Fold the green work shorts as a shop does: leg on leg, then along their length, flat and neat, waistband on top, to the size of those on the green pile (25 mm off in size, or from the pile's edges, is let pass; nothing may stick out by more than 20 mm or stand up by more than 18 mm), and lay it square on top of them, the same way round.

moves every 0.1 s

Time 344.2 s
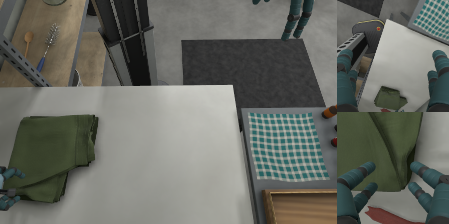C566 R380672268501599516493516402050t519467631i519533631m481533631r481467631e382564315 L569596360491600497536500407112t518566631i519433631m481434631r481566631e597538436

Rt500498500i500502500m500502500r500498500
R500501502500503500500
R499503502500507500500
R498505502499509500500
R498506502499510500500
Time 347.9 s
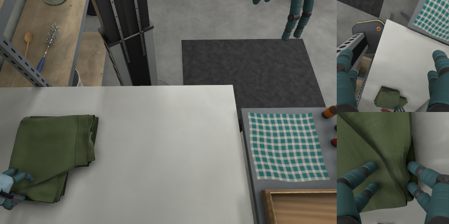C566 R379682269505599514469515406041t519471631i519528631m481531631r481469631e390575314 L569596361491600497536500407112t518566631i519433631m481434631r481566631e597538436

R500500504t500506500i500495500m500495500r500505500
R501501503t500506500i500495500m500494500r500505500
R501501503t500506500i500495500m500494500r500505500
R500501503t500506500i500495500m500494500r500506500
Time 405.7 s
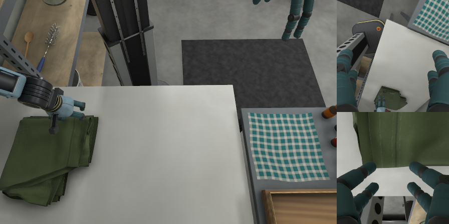C566 R415674330500599517400500499047t519468631i519532631m481531631r481469631e371557324 L569596360491600497536500407112t518566631i519433631m481434631r481566631e597538435

R504503502
R500506503
R499508505
R499509505
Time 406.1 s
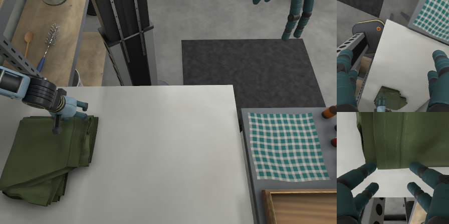C566 R416676330500599517400500499047t519468631i519532631m481531631r481469631e372559325 L569596361491600497536500407112t518566631i519433631m481434631r481566631e597538436

R499509505
R500508505
R500507504
R500506504
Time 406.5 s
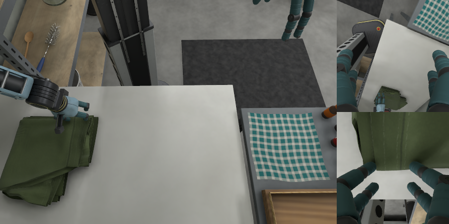C566 R416679332500599517400500499047t519468631i519532631m481531631r481469631e372562325 L569596360491600497536500407112t518566631i519433631m481434631r481566631e597538435

R499505504
R499505504
R499504503
R500503502
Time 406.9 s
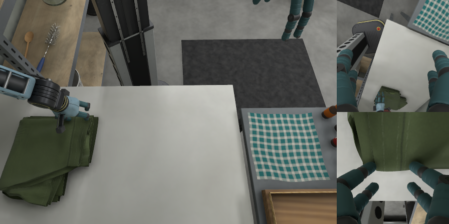C566 R416680333500599517400500499047t519468631i519532631m481531631r481469631e373563326 L569596361491600497536500407112t518566631i519433631m481434631r481566631e597538436

hold
hold
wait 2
R499502502
R499503502
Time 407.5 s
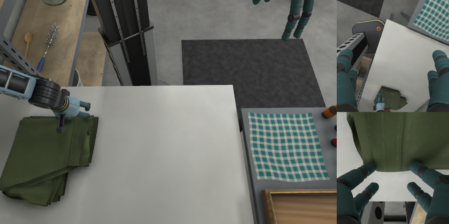C566 R416681333500599517400500499047t519469631i519532631m481531631r481469631e373564326 L569596361491600497536500407112t518566631i519433631m481434631r481566631e597538436

R499505502
R500505502t500500501
R500506502
Rt500499501
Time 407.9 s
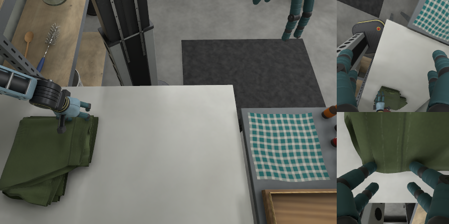C566 R416682333500599517400500499046t519470631i519532631m481531631r481469631e373565326 L570596361491600497536500407112t518566631i519433631m481434631r481566631e597537435

R499504502i500500501
Ri500499501
R499504502
R499505502t500497500
hold
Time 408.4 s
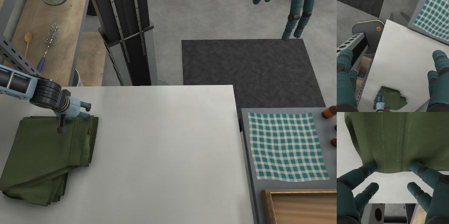C566 R416682333500599516400500499046t519469631i519532631m481531631r481469631e373565326 L570596361491600497536500407112t518566631i519433631m481434631r481566631e597538435

Rt500497501
Rt500497501
hold
hold
Rt500496501
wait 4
Rt499496501
Rt499495501
hold
hold
Rt500495501
hold
hold
R500494502
R500485502
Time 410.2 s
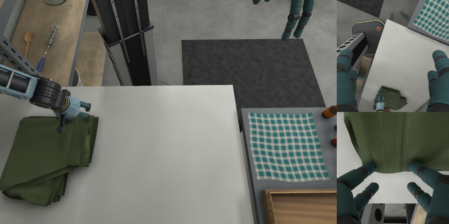C566 R416682333500599516400500500047t518468631i519531631m481531631r481469631e373564326 L570596361491600497536500407112t518566631i519433631m481434631r481566631e597538435

R500480502t500496501
R500480501t500499500
R502487499499500500500t500503499
R505493495497500500500t500504499
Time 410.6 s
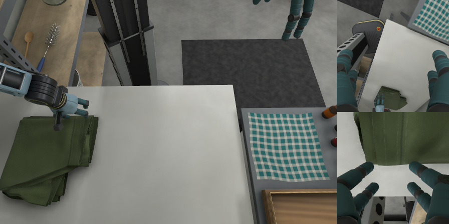C566 R416676333500599516400500499050t518465632i519531632m481531631r481469631e372560325 L569596361491600497536500407112t518566631i519433631m481434631r481566631e597538436

R510498489496500500500
R515499483
R520500477497500499500
R524500473496500499500
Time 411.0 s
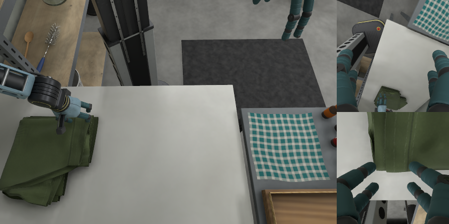C566 R420675328500599513400500499047t518468631i519531632m481531631r481469631e373561325 L569596361491600497536500407112t518566631i519433631m481434631r481566631e597538435

R525500471496500500500
R526500471496499500500
R523500473496500500500
R521500477496500500500
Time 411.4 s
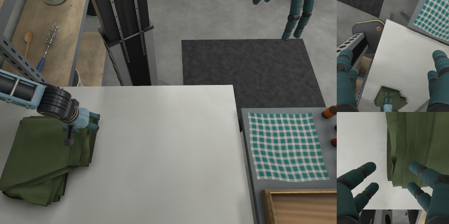C566 R427675319499600509400500499047t518468631i519531632m481531631r481469631e376567324 L569596361491600497536500407112t518566631i519433631m481434631r481566631e597538436

R516499482496500499500
R512500487496500499500
R506501493
R503504497498500500500
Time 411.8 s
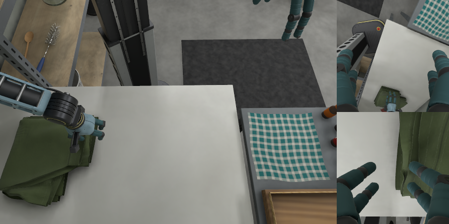C566 R433675312500600505400500499047t518468631i519531632m481531631r481469631e378569323 L569596361491600497536500407112t518566631i519433631m481434631r481566631e597538436

R500507500
R500509501
R499509501
R499508501
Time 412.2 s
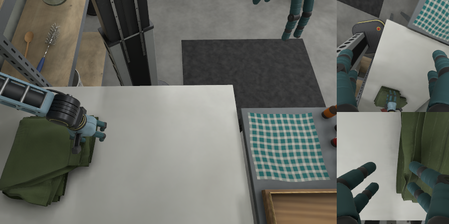C566 R433678311500600504400500499047t518468631i519531632m481531631r481469631e379571323 L569596361491600497536500407112t518566631i519433631m481434631r481566631e597538436

R499507501
R500506501
R500505501
R500504501
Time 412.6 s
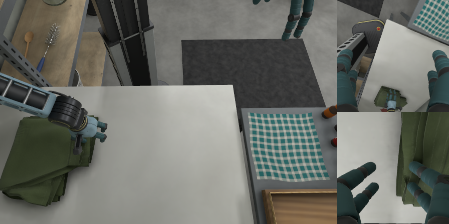C566 R433680311500600504400500499047t518468631i519531632m481531631r481469631e379573324 L569596361491600497536500407112t518566631i519433631m481434631r481566631e597538436

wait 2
Ri500500499
hold
R499500501
Ri500501500
R499501501
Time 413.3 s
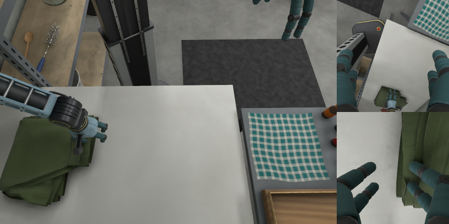C566 R433681311500600504400500499047t518468631i519531631m481531631r481469631e380573324 L569596361491600497536500407112t518566631i519433631m481434631r481566631e597538436

R500503501
R500505501
R500506501
R499506500
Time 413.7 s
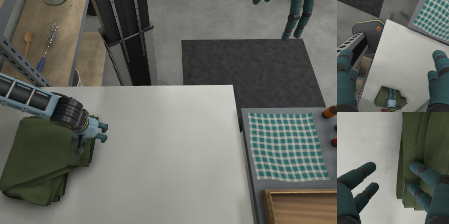C566 R433683312500600504400500499048t518468631i519532631m481532631r481469631e380574324 L569596361491600497536500407112t518566631i519433631m481434631r481566631e597538436

R499506501
R499506501
Ri500500501
R499504501
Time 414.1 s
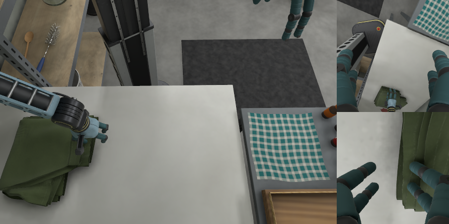C566 R433683312499600503400499499048t518468631i519532630m481531631r481469631e381575324 L570596361491599497536500407112t518566631i519433631m481434631r481566631e597537435

hold
hold
Ri500499501
R499505501
hold
R499504501i500499502
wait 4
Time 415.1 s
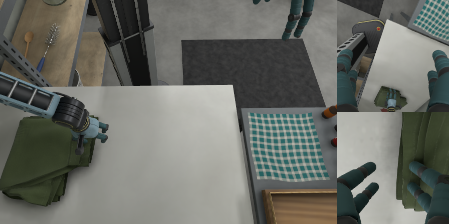C566 R433683312498600503400498499047t518468631i519532631m481531631r481469631e381575324 L570596361491599497536500407112t518566631i519433631m481434631r481566631e597538435

hold
hold
Rm500501501
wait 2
R499498501
R499490501
R499485500
R499482500i500499500
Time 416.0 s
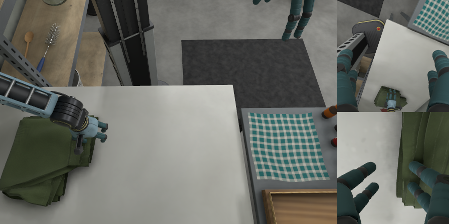C566 R433681311499600503400499499047t518468631i519531632m481532632r481469631e380573324 L570596360491600497536500407112t518566631i519433631m481434631r481566631e597538435

R500484501501499500500i500500499m500500499
R500489502501498500500m500499499
R500494501
hold
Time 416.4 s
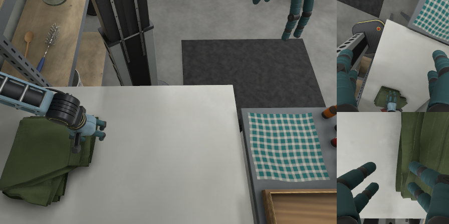C566 R433676312499600504400500497047t518468631i519531631m481531631r481469631e378570323 L569596361491600497536500407112t518566631i519433631m481434631r481566631e597538436

hold
hold
hold
R504498500501495502500t500494500i500507500m500506500r500494500
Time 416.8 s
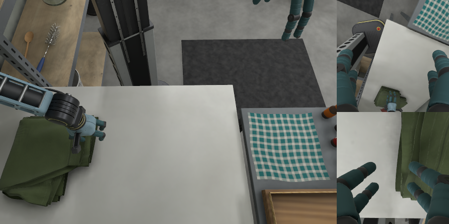C566 R433676311499600505400500497047t518468631i519531631m481531631r481469631e378570323 L569596361491600497536500407112t518566631i519433631m481434631r481566631e597538436

R508497498503490504500t500483500i500518500m500518500r500482500
R512497497504486505500t500472500i500529500m500529500r500471500
R514497496504485505500t500473500i500529499m500528500r500471500
R514497496504485505500m500520499
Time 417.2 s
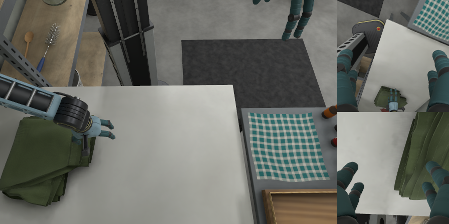C566 R437675310493599508402495482106t518438632i519560632m481560632r481440632e381573322 L570596361491600497536500407112t518566631i519433631m481434631r481566631e597538436

R514497496504485505500m500510499
R513498497505485505500
R513498497505485505500i500501500
R513498497505485505500
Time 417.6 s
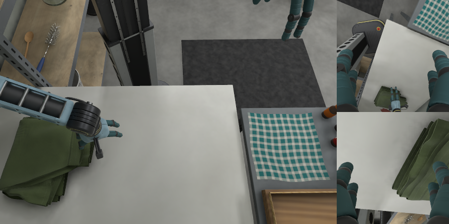C566 R441675309486598512407491464111t518434631i519566631m481566631r481434631e387578319 L569596361491600497536500407112t518566631i519433631m481434631r481566631e597538436

R514498496504485505500
R514499496504485505500
R513499497504485505500
R513499497504485505500
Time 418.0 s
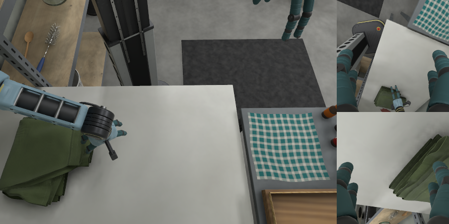C566 R446674307478596515415488448111t518434631i519566631m481566631r481434631e394581317 L570596361491600497536500407112t518566631i519433631m481434631r481566631e597538436

R513499496504485505500
R513500496504485505500
R513500497505485505500
R514500497505485505500
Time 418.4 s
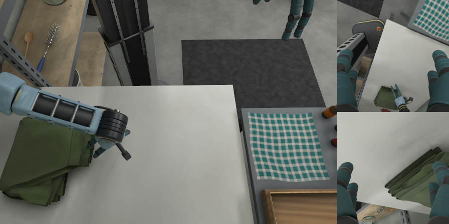C566 R450674306470594515427487433111t518434631i519566631m481566631r481434631e401585315 L570596361491600497536500407112t518566631i519433631m481434631r481566631e597538436

R514500497505485505500
R513500497504485505500
R513500497504485505500
R513501497504485505500
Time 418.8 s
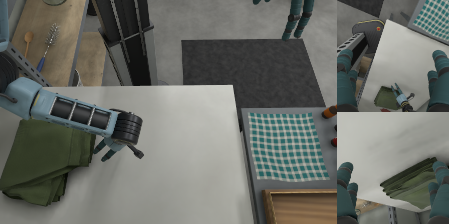C566 R455674304462591515440487421111t518434631i519566631m481566631r481434631e410587313 L570596361491600497536500407112t518566631i519433631m481434631r481566631e597538436

R513502496504485505500
R513502496504485505500
R513503497504485505500
R513503497504485505500
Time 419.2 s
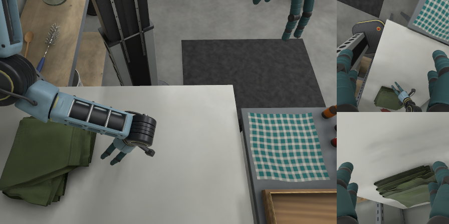C566 R459675302454588512456489411111t518434631i519566631m481566631r481434631e419588312 L570596361491600497536500407112t518566631i519433631m481434631r481566631e597538436

R513504497504485505500
R513504496504486504500
R513504497505485504500
R512504497505485505500
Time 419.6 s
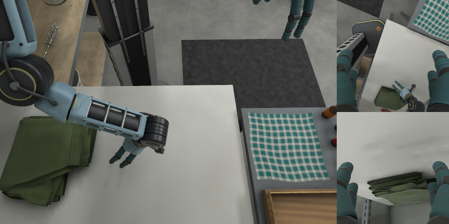C566 R464677301448585509472492404111t518434631i519566631m481566631r481434631e428589312 L570596361491600497536500407112t518566631i519433631m481434631r481566631e597538436

R512505497504485505500
R512506497504485505500
R513506497504485504500
R513506497504485504500
